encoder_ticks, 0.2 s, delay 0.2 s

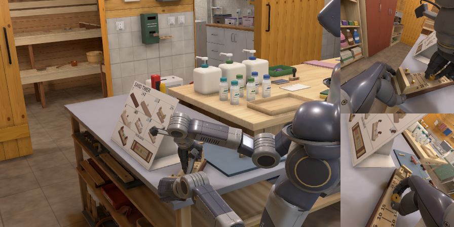R joints 2 54 -33 59 -12 -113 94, 597 -197 849, 0 0 -100, 18 -98 0, 18, tips 15 30 124, 24 62 125, 6 63 126, -10 43 56, -22 41 51. L joints 8 25 -42 84 16 -43 64, 572 -72 827, 15 -75 -64, -98 -20 0, 35, tips 15 -12 124, 15 -79 125, 6 -45 63, -10 -43 56, -22 -42 51. Torso joints 526. Base. Camera -52 979 1494, 49 -82 -31, -86 -50 -5
2065,2660,1675,2723,1914,761,3113,18,15,30,124,24,62,125,6,63,126,-10,43,56,-22,41,51,2139,2328,1575,3000,2226,1561,2776,35,15,-12,124,15,-79,125,6,-45,63,-10,-43,56,-22,-42,51,526,0,0,2048

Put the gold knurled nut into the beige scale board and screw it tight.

2104,2624,1645,2804,1922,801,3009,20,15,28,124,24,64,125,6,65,126,-10,43,56,-21,41,51,2138,2327,1575,2999,2224,1562,2776,20,15,-33,121,17,-59,122,6,-45,63,-11,-43,56,-22,-42,51,526,0,0,2048
